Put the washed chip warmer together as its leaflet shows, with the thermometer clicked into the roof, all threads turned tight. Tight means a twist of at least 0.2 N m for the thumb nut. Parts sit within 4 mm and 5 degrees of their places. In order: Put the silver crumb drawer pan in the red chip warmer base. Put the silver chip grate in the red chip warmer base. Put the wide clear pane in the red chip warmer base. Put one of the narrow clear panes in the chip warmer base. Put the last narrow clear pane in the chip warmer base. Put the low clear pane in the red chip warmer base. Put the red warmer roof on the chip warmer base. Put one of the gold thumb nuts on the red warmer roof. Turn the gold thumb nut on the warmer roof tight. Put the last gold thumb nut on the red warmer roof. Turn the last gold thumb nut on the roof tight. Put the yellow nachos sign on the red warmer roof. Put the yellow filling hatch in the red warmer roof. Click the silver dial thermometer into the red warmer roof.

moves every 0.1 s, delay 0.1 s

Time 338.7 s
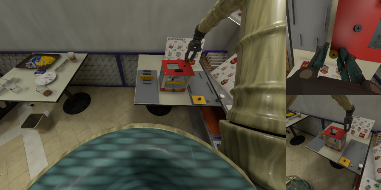C554 R602626445500600500401500484035e578503346

R500499500500445500500
R500499500501445500500
R499499500501445501500
R499499499500445500500
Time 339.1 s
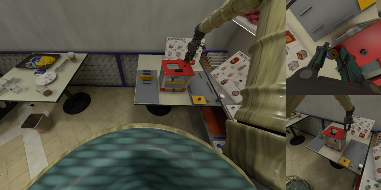C554 R602626445500600501437500422035e592505342

R500500499500445500500
R499500500500445500500
R500500500501445500500
R499499500501445500500
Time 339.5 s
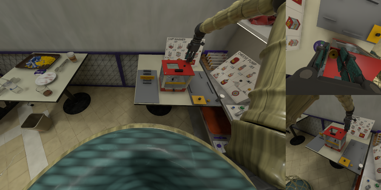C554 R602626445500600501514501401035e603509339

R499499500500445500500
R500499500500445500500
R500500500501445500500
R499500499501452500482
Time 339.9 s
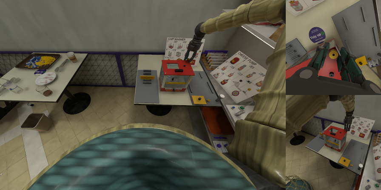C554 R602626444500600501587500451035e613514337

R499500499500491500500
R499499500499532500500
R499499500499552500500
R499499500500556500500
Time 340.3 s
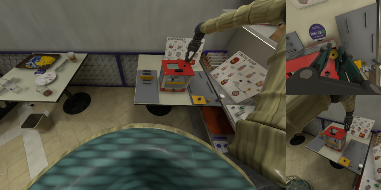C554 R602626444500600500558500419021e610512338

R499499500500556500494
R499499500500556500500
R499499500499555500500
R499500500499555500500
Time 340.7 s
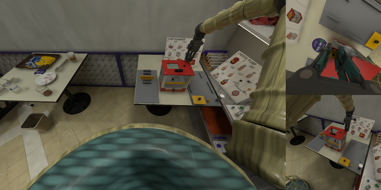C554 R602626444499600501479501402021e600507340

R499500500499556500500
R499500500499555500500
R499500500499555500500
R499500500499556500500
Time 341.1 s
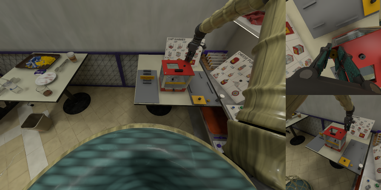C554 R602626444499600501420500440021e588504343

R499500500499555500500
R499500500499555500500
R499500500498555500500
R500500500498555500500
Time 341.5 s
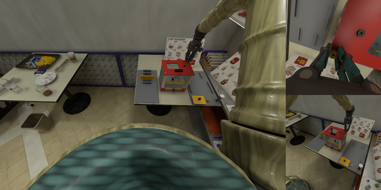C554 R602626444500600501404499529021e575503346

R500500500499555500500
R500500500500555500500
R500500500499556500500
R500500500499556500500
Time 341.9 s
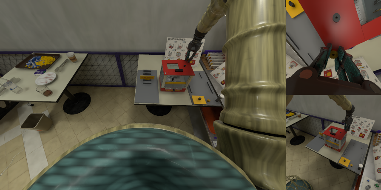C554 R602626444499600501448499585020e562505350

R500500500500555500500
R500501500500555499500
R500501500499555500500
R500501500499551500500
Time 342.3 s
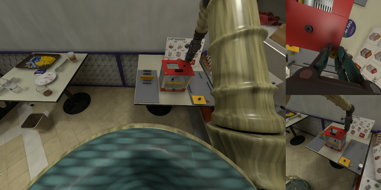C554 R602626445499600501536499593020e551509353

R500500499499532500500
hold
R500500499500502500500
hold
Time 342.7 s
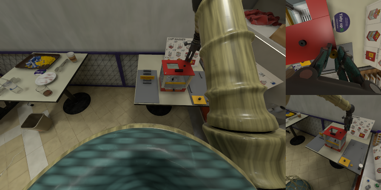C554 R602626444499600501553499585020e547510353

hold
R500500500500477499514
R500500500500454499500
R500500499500445500500
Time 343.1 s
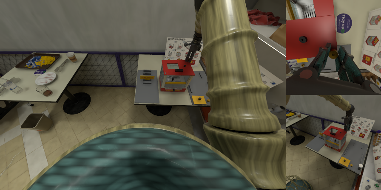C554 R602626444500600501523499597035e551508352

R500500500500444500500e525491494
R499499500500445500500
R499499500500445500500
R500499500501445500500
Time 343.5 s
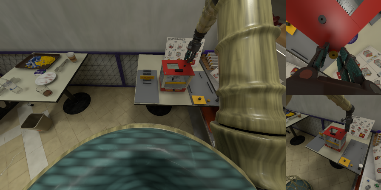C554 R602626444500600500444500583035e563505349

R500500500501445500500
R500499500500445500500
R499499500500445500500
R499499500500445500500
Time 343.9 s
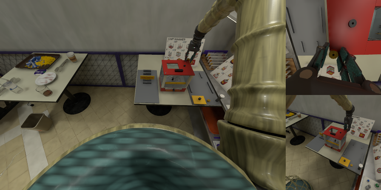C554 R602626445500600500400500505035e576503346

R500500499501445500500
R500500500501445500500
R500499500500445500500
R499499500500444500500
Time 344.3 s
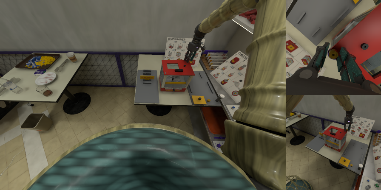C554 R602626445500600501422500437035e589504343

R499499500500445500500
R500500499501445500500
R500500499501445500500
R499500499500445500500
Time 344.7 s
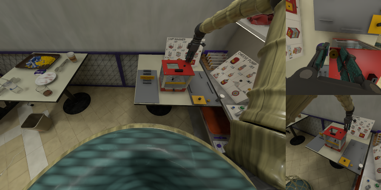C554 R602626444500600501504501400035e601507340

R499499500500445500500
R499499501500445500500
R500499500501445500500
R500499500501445500500
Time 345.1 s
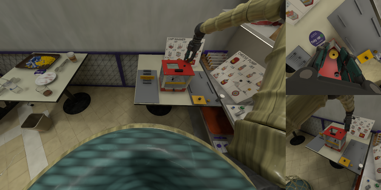C554 R602626445500600501576500435035e611513337

R500500499500452500482
R499500500500491500500
R499500500500532500500
R499499500500552500500
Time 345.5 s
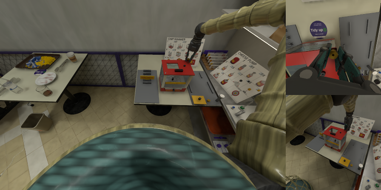C554 R602626444500600501580500440021e613514337

R499499500500556500500
R499499500499556500500
R499499500499555500494
R499499500500556500500
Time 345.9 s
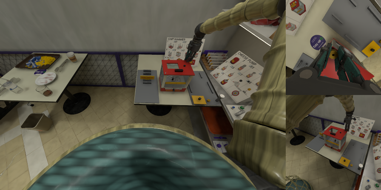C554 R602626444499600500510500401021e603509340

R499499500500556500500
R499499500499555500500
R499499500499555500500
R499499500499555500500
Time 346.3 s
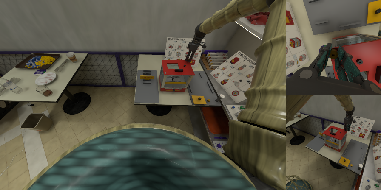C554 R602626444499600501434500425020e591504342

R499499500499555500500
R499500500499556500500
R499500500499556500500
R499500500499555500500
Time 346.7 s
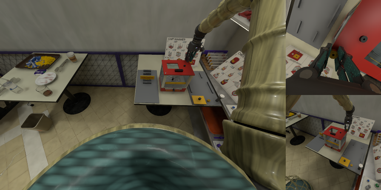C554 R602626444499600501400499499020e578503346

R500500500499555500500
R500500500499555500500
R500500500499555500500
R500500500499555500500
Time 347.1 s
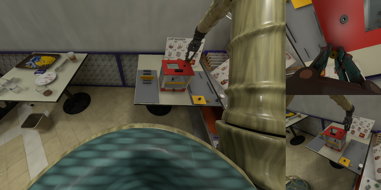C554 R602626444500600501431499573020e565504349

R500500500499555500500
R500500500499555500500
R500500500499555500500
R500500499499555500500
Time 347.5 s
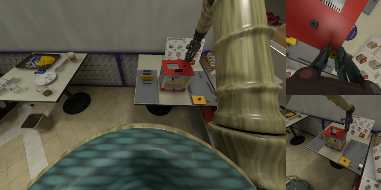C554 R602626444499600501517499599020e554508352

R500500499499551500500
R500500500499532499500
R500500500499512499500
R500500499500502500500
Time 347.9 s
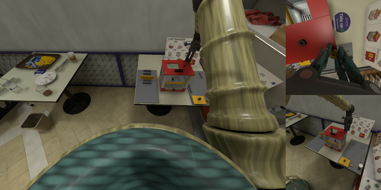C554 R602626445500600501553500585020e547511354

hold
hold
R500500500500477500514
R500500500500454500500
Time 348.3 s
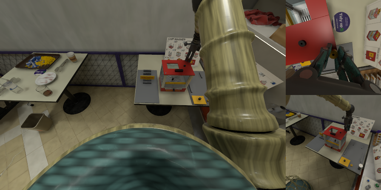C554 R602626444500600501542499591027e549510353

R500499499500445500500e523489495
R500499499500444500500
R499500500501444500500
R499499500501445500500
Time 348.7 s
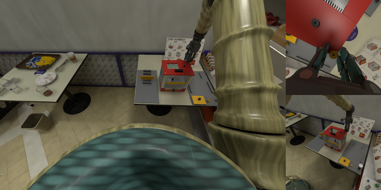C554 R602626444500600501452499588034e560506350

R500499500500445500500
R500500500500445500500
R499500500501445500500
R499499500501445500500
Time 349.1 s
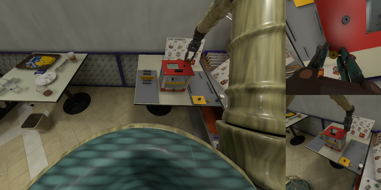C554 R602627444500600501403500525034e573503347

R500498500500445500500
R500499500500445500500
R500500500501445500500
R499500500501445500500
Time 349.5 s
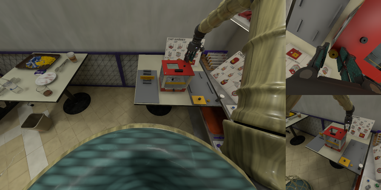C554 R602626444500600501416500445035e586504344

R499499500500445500500
R499499500500445500500
R500500499500445500500
R500500499501445500500
